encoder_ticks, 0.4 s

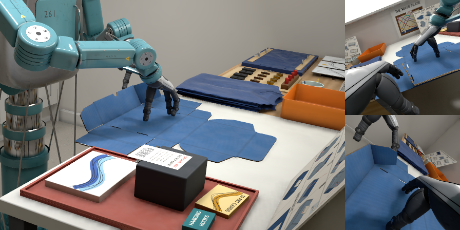R joints 62 19 -72 80 67 -54 -18, 508 8 824, 0 0 -100, 33 94 0, 89, tips 15 -5 125, 21 99 126, 4 99 125. L joints -4 27 -26 139 1 -74 57, 372 136 851, 12 -36 -93, -98 -18 -6, 90, tips 15 6 124, 21 -99 125, 4 -99 125. Torso joints 302. Base. Camera 1071 -1217 1281, -37 87 -32, 90 42 9
2757,2264,1232,2961,2814,1439,1842,89,15,-5,125,21,99,126,4,99,125,2004,2356,1755,3634,2057,1209,2695,90,15,6,124,21,-99,125,4,-99,125,302,0,0,2048

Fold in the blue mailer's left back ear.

2719,2294,1250,3071,2642,1411,2091,90,15,-5,125,21,99,126,5,99,125,2111,2402,1749,3594,2155,1209,2612,74,15,-3,124,21,-89,125,4,-89,125,302,0,0,2048
